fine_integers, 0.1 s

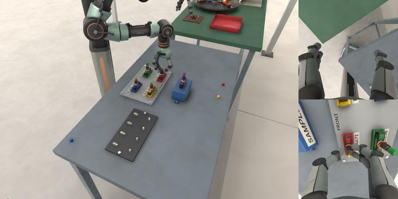R 212 -256 887, 0 -1 -100, -75 66 0, 16, tips 0 -17 146, 12 16 146, -12 16 146. L 509 259 994, 0 0 -100, 31 -95 0, 126, tips 0 75 145, 12 -74 147, -12 -74 147. Base. Camera -38 -1091 1512, 15 70 -70, 98 -21 0
21247,-25648,88652,12934,-28567,104,1626,0,-1721,14554,1152,1594,14639,-1151,1635,14632,50934,25866,99419,31010,5001,48,12610,0,7512,14546,1152,-7407,14654,-1151,-7407,14654,0,0,0

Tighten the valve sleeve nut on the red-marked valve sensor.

21318,-25594,88575,19204,-24803,123,713,0,-1282,14554,1152,1200,14639,-1151,1248,14633,50920,25833,99436,31015,5001,49,12610,0,7516,14544,1152,-7410,14652,-1151,-7409,14652,-5,-2,-2
